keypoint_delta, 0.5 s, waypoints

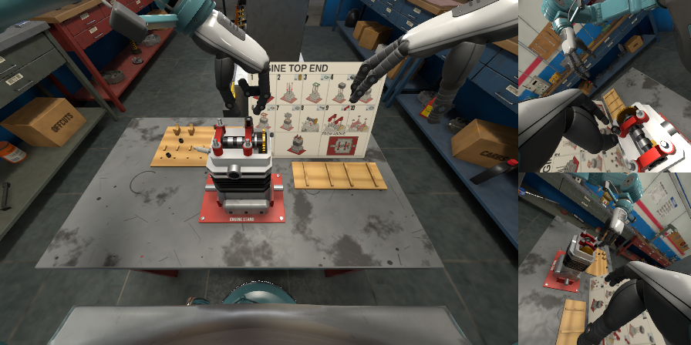R 217 165 250, 0 100 0, -86 0 50, 96, tips 16 -12 123, 21 105 124, 4 106 126. L -23 196 284, 0 100 0, -100 0 -7, 12, tips 15 -28 124, 15 -66 125, 7 -43 74. Base. Head 0 55. Camera 495, 0 82 57, 100 0 0

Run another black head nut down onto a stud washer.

R500500500496500503503500498t500500501i500501500m500500500 L423525533507500494496500504t500500500i500501500m500500500 E499500
